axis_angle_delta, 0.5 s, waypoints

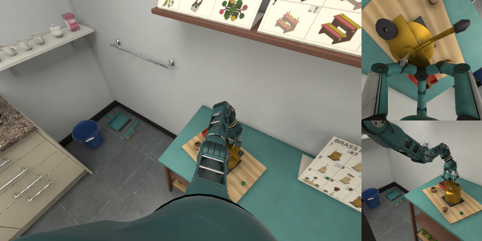R 602 -50 170, -1 -1 -100, 3 100 -1, 24, tips 0 -20 136, 16 9 136, -19 11 136. Base. Camera 100 28 918, 58 22 -78, 35 -93 0

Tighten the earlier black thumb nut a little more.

position: 0.1 -0.1 0.0; rotation: 0.03 0.00 1.00 28.7; gripper: 2.8; thumb: 0.0 -0.2 -0.1; index: 0.2 0.1 -0.1; middle: -0.1 0.1 -0.1
